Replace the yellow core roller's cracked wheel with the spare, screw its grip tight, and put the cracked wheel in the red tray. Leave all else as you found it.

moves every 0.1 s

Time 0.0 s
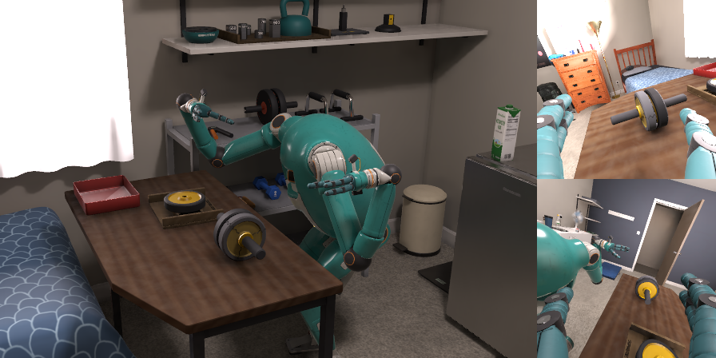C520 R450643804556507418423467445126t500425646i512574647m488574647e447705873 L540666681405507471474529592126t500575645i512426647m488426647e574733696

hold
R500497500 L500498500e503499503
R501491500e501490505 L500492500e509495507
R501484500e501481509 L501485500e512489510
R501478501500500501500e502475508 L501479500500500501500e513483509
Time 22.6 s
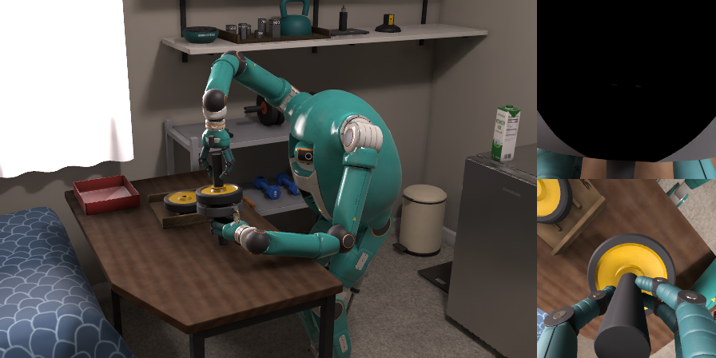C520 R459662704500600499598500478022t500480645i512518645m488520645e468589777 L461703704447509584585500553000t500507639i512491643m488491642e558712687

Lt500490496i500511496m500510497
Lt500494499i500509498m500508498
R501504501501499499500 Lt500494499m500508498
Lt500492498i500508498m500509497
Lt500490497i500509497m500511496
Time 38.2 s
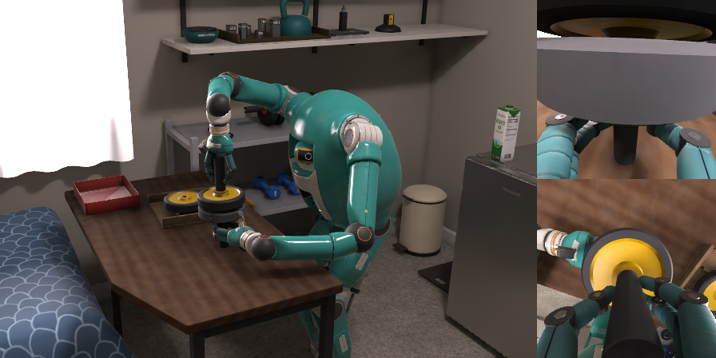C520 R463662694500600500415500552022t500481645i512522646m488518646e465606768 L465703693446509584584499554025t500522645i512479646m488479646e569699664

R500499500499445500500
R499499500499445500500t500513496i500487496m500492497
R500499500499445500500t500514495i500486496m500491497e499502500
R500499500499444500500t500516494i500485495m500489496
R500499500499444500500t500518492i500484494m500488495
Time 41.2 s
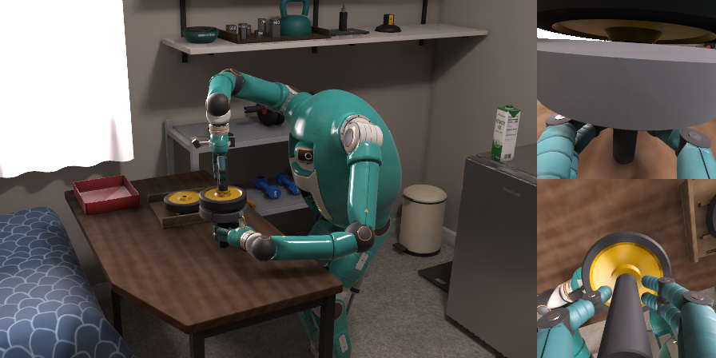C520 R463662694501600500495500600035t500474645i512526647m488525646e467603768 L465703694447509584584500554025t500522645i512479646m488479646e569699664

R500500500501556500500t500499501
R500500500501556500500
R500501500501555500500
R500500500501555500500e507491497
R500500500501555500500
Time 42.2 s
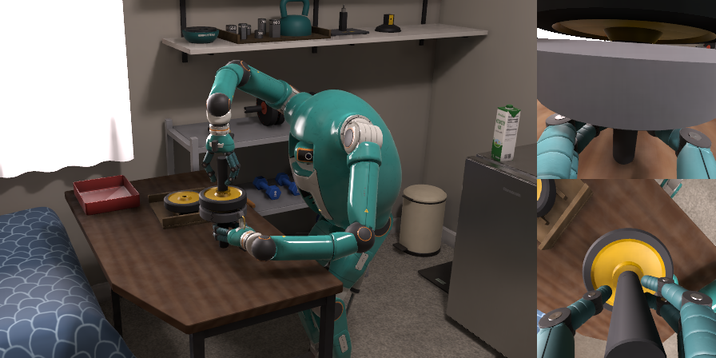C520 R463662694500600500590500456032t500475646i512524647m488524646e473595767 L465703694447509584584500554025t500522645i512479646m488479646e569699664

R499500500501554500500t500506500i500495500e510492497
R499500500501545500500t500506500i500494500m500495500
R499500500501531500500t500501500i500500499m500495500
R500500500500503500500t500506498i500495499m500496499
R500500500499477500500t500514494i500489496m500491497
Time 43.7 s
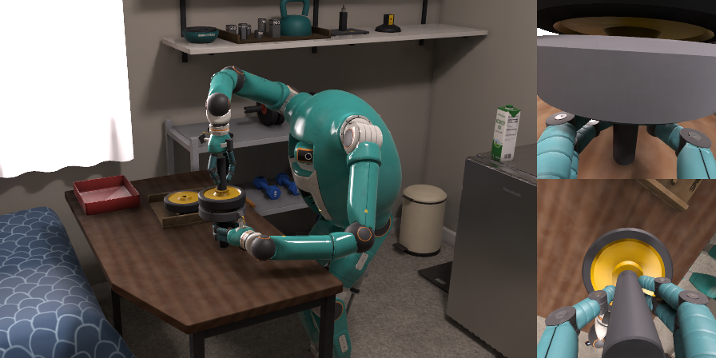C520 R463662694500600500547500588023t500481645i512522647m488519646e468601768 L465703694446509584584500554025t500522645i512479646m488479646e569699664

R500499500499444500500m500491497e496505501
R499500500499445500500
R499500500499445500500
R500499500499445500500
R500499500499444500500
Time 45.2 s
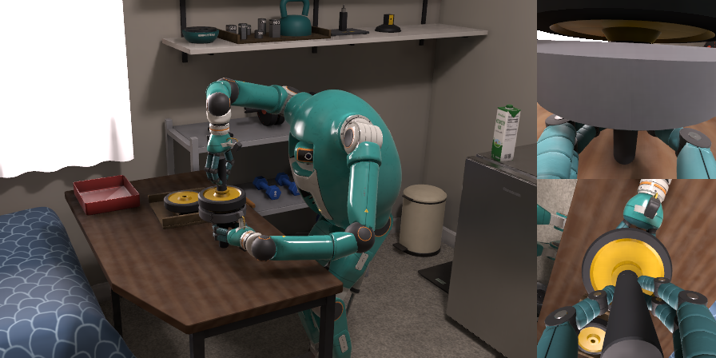C520 R463662694500600500450500413023t500480645i512521647m488519646e463611768 L465703693446509584584499554025t500522645i512479646m488479646e569699664

R500499500499460500500t500499500i500501500m500501500
R500500500500477500500t500498500i500502500m500502500
R500500500500492500500t500497500i500503500m500503500
Rt500496500i500505500m500505500
Rt500496500i500503500
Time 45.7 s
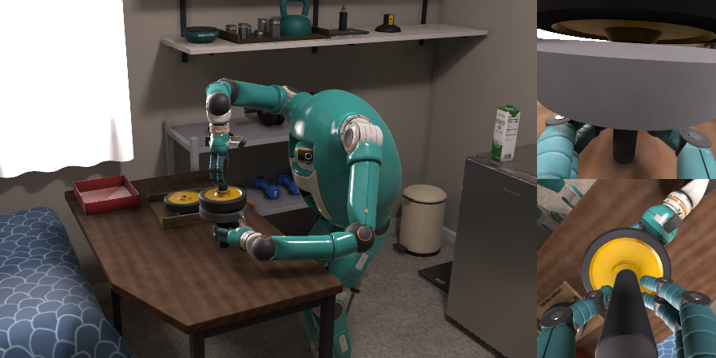C520 R463662694500600500477500403032t500475646i512525647m488523646e463611768 L465703694447509584584500554025t500522645i512479646m488479646e569699664

Ri500501500
Rm500502500
R500500500501512500500
R500500500501530500500
R500500500501544500500
R500500500501551500500
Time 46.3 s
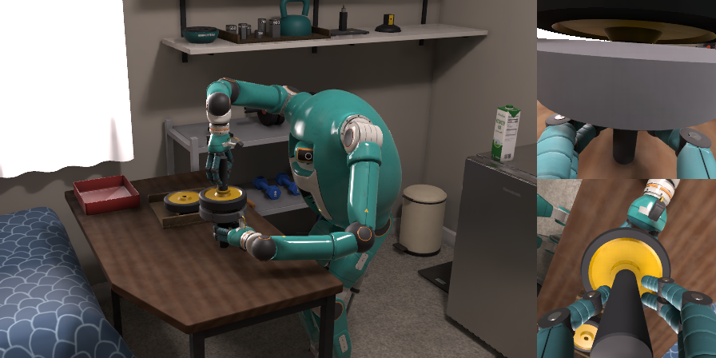C520 R463662694500600500442500419036t500473646i512526647m488525646e463611768 L465703694447509584584500554025t500522645i512479646m488479646e569699664

R500500500500554500500
R500500500500555500500e501492502
R499500500501556500500
R499500500501555500500
R500500500501556500500
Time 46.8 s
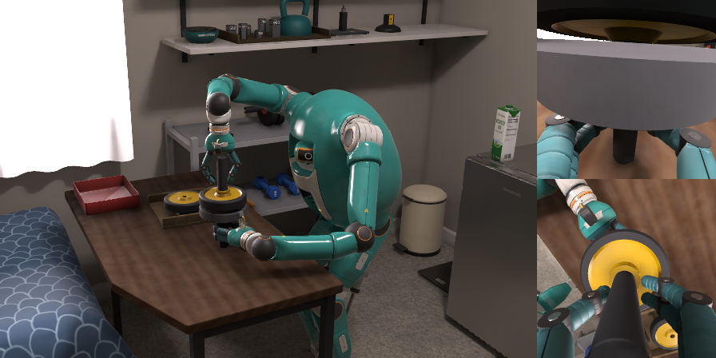C520 R463662694500600500400500508036t500473646i512526647m488525646e464608768 L465703694447509584584500554025t500522645i512479646m488479646e569699664

R500500500501556500500
R499500500501556500500
R500500500501556500500
R500500500501555500500e504492499
R500500500501555500500
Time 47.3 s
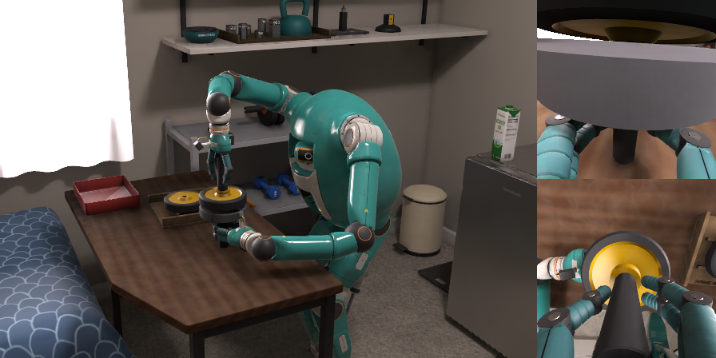C520 R463662694500600500456500590036t500473646i512526647m488525646e466605768 L465703694447509584584500554025t500522645i512479646m488479646e569699664

R499500500501556500500
R500500500501556500500
R500500500501556500500
R500500499501555500500e506491499
R500501500501555500500 Le499502502
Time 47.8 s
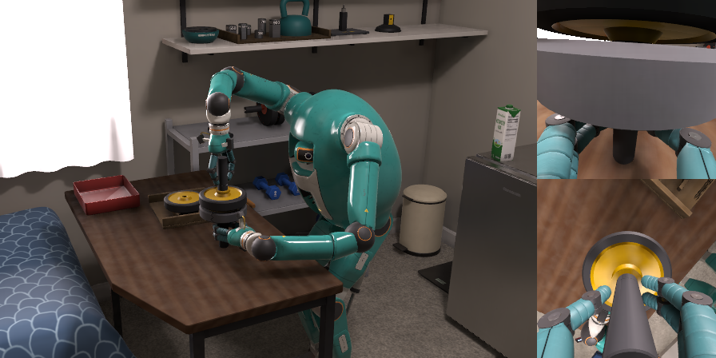C520 R463662694500600500548500588036t500473646i512526647m488525646e468601768 L465703694447509584584500554025t500522645i512479646m488479646e569698664

R500500500501555500500
R500502500501556500500e507492499
R499497499501556501500 Lt500477490i500521492m500520492
R500500500501555500500
R500501500501555499500t500503500i500498500m500499500
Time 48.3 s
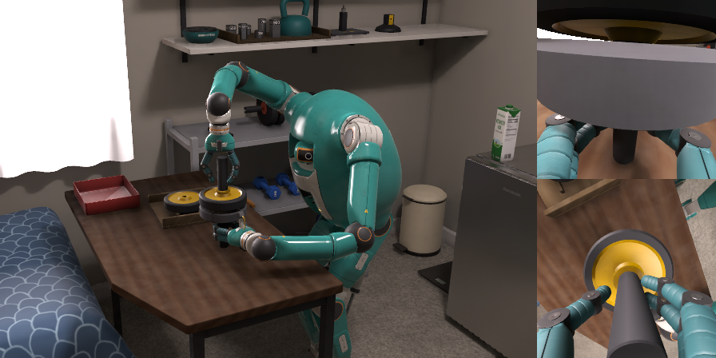C520 R463662694500600500600500493036t500473646i512526647m488525646e472596767 L465703694447509584584500554025t500522645i512479646m488479646e569699665

R500500500501556500500t500506500i500495500m500495500
R500500500501556500500i500495500
R500500500501548500500t500506500i500495500m500495500
R499500500501538500500t500505500i500501500m500495500
R499500500500515500500t500501500m500495500
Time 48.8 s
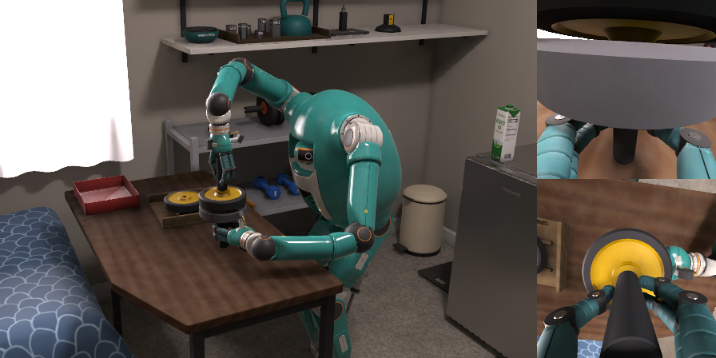C520 R463662694500600500555500416026t500479646i512522647m488521647e475593766 L465703694446509584584500554025t500522645i512479646m488479646e569699665

R500500500499487500500t500508497i500493498m500495499
R500500500499465500500t500515494i500486496m500490497
R500500500500451500500i500486496
R500500500500445500500
R499500500499445500500t500512495m500492497e494505503
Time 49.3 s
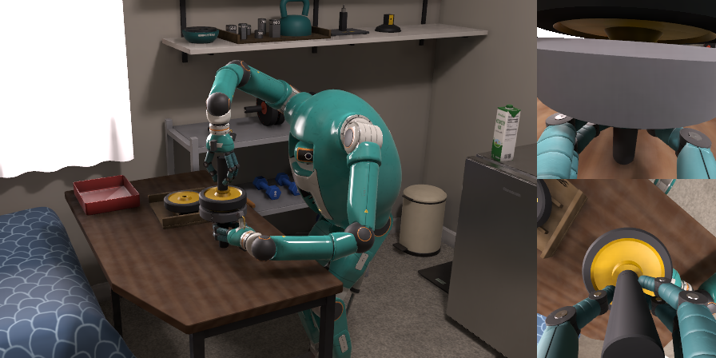C520 R463662694500600500594500465023t500481645i512522647m488519647e472596767 L465703694447509584584500554025t500522645i512480646m488479646e569699665

R499499500499445500500t500512496
R500500500499445500500
R500500500499444500500t500511496m500493497
R500500500499444500500
R500500500499445500500i500488497
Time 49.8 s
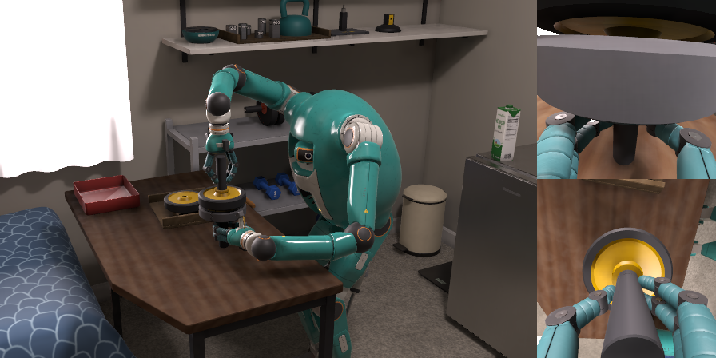C520 R463662694500600500583500555023t500480645i512522647m488519646e469600768 L465703694446509584584500554025t500522645i512479646m488479646e569699665

R500500500499445500500t500512496
R499499500499445500500
R499500500499444500500e497504501
R499500500499444500500
R500499500499445500500
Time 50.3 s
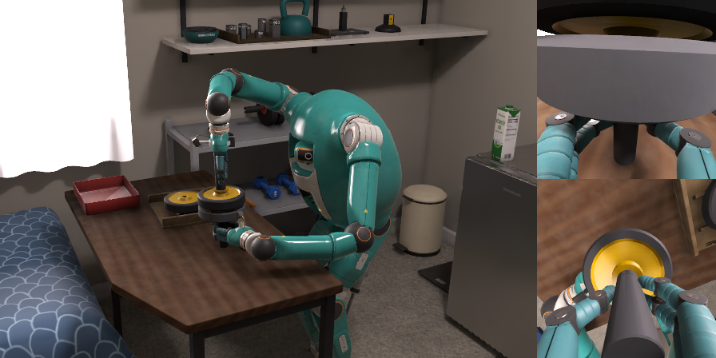C520 R463662694500600500484500599023t500480645i512522647m488519646e467603768 L465703694446509584584500554025t500522645i512479646m488479646e569699665

R500500500499444500500
R500500500499445500500t500514495i500486496m500491497
R500500500499445500500t500512496i500488496m500493498
R500500500499445500500t500513495i500487496m500492498
R499499500499444500500t500512496i500488496m500493498
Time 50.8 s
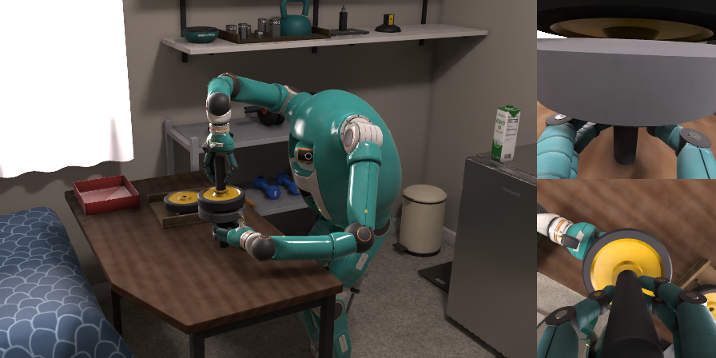C520 R463662694500600500411500546023t500480646i512521647m488519646e465607768 L465703694446509584584499554025t500522645i512479646m488479646e569699665

R499500500499444500500
R500500499499445500500t500513495i500487496m500492497e499503501
R500500500499445500500t500515494i500486496m500491497
R500499500499445500500t500516494
R499499500499445500500t500514495i500487496m500492497
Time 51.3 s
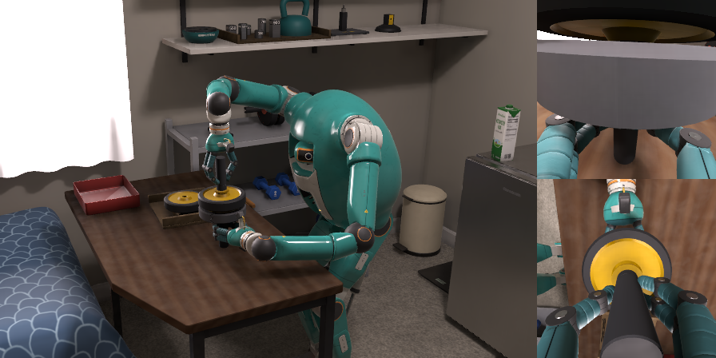C520 R463662694500600500416500446022t500480646i512521647m488518646e463610769 L465703693446509584584499554025t500522645i512479646m488479646e569699664

R500500499499448500500t500506498i500494498m500496499
R500500499500454500500t500499500i500501500m500501500
R500499500500470500500t500498500i500502500m500502500
R500500500500487500500t500497500i500503500m500503500
R500500500500497500500t500497500i500504500m500504500
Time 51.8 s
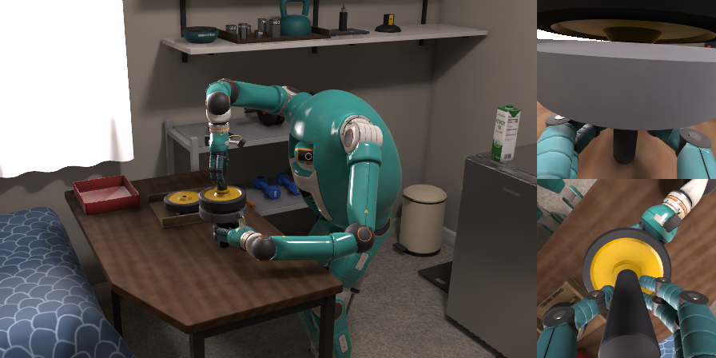C520 R463661694500600500477500403028t500477646i512523647m488520646e463612768 L465703693446509584584500554025t500522645i512479646m488479646e569699664

Rt500495500m500505500
Rt500496499i500502499
Rm500503500
R500501500500507500500t500500499
R500501500500523500500
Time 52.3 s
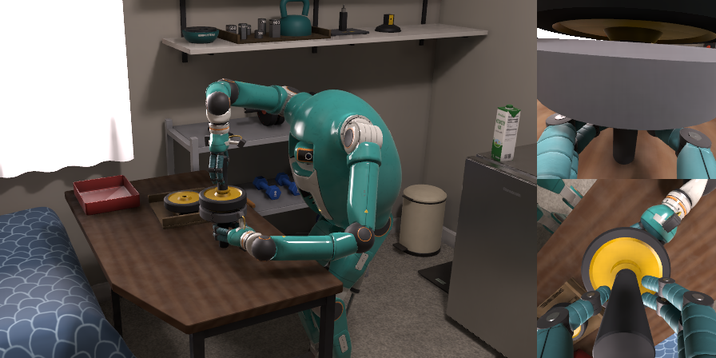C520 R463662694500600500473500404036t500473645i512526646m488525646e463612768 L465703694447509584584500554025t500522645i512480646m488479646e569699664

R500500500501538500500t500501500
R500499500501548500500e503492500
R500500500501553500500
R500500500501555500500
R500501500501555500500
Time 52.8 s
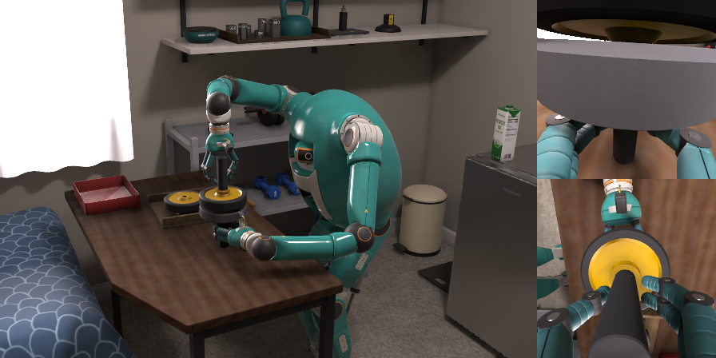C520 R463662694500600500409500459036t500473645i512526646m488525646e464609768 L465703694447509584584500554025t500522645i512479646m488479646e569699665

R500500500501555500500
R499500500501555500500
R499500500501556500500
R500500500501555500500
R500500500501555500500e504490501
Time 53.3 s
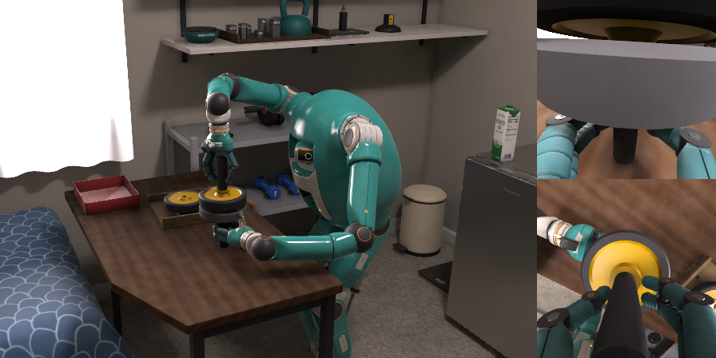C520 R463662694501600500418500558036t500473645i512526646m488525646e465607768 L465703694447509584584500554025t500522645i512480646m488479646e569699665

R500500500501556500500
R499499499501556500500
R499500499501555500500
R500501500501555500500
R501500500501555500500
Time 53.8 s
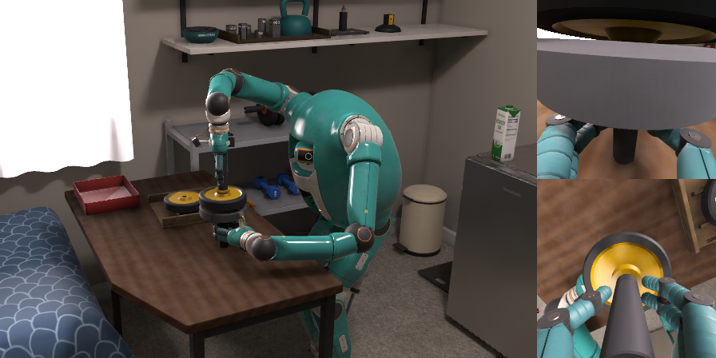C520 R463662694501600500509500600036t500473645i512526646m488525646e467602768 L465703694447509584584500554025t500522645i512480646m488479646e569699664

R500499500501555500500
R500500500501556500500
R500500500501556500500
R500500500501555500500
R500501500502555500500
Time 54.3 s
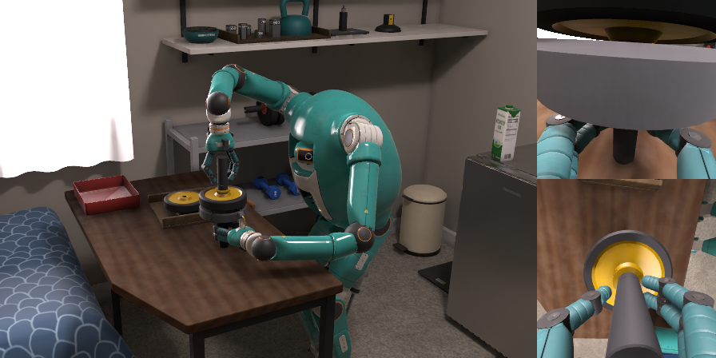C520 R463661694500600499590500543036t500473645i512526646m488525646e469599768 L465703694447509584584500554025t500522645i512480646m488479646e569699664

R500500500502555500500e510491497
R499500500501555500500
R500500500500555500500t500504500i500494500m500495500
R500501500501555500500i500490500
R500499500501551500500t500504500
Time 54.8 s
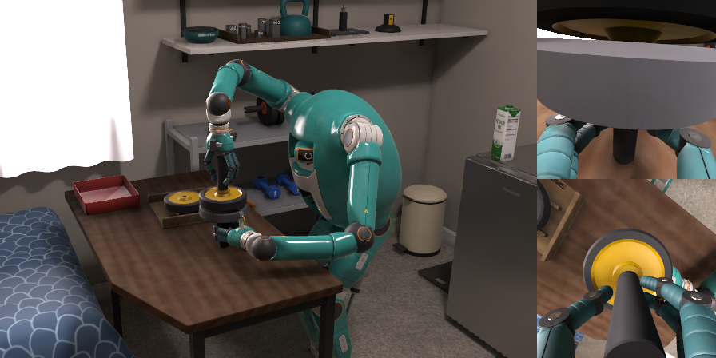C520 R463662694500600500588500453032t500475645i512524646m488524646e474595767 L465703694447509584584500554025t500522645i512480646m488479646e569699665

R499500499501543500500t500504500i500502500m500495500
R499500500500526500500t500501500m500499500
R499500500500498500500t500507498i500494498m500494498
R500500500500473500500t500515495i500485496m500489496
R500501500499456500500
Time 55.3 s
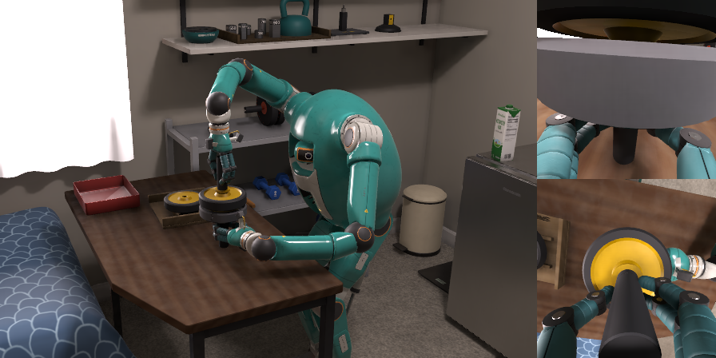C520 R463661694500600500563500422025t500479645i512522646m488519646e474594767 L465703694447509584584500554025t500522645i512480646m488479646e569699665

R500500500499447500500t500516493i500484495m500489496
R500500500499445500500t500515494m500490497
R500500500499445500500i500485495m500491497
R500500500499445500500e495505502
R500500500499444500500
